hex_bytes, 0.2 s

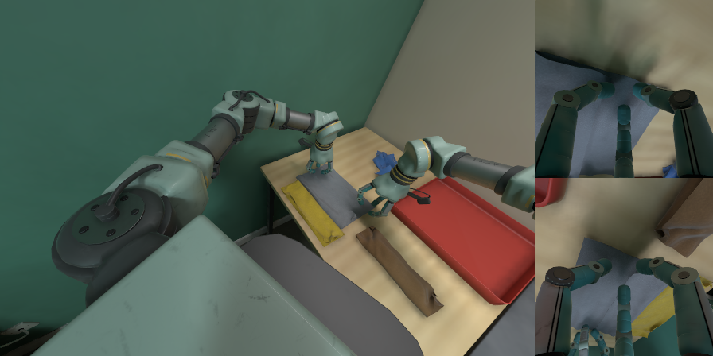R 351 534 315, -13 99 -1, -88 -12 -46, 34, tips 0 -25 147, 22 13 146, -22 13 146. L 216 565 515, 12 98 13, 16 -15 98, 26, tips 0 21 146, 18 -11 146, -18 -10 147. Base. Camera 590, 0 77 64, 100 0 0

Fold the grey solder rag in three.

7F17A07FE87E83599FC2A8008008008008008008008008007BF84B7F07BE81A850D26800800800800800800800800800800800800
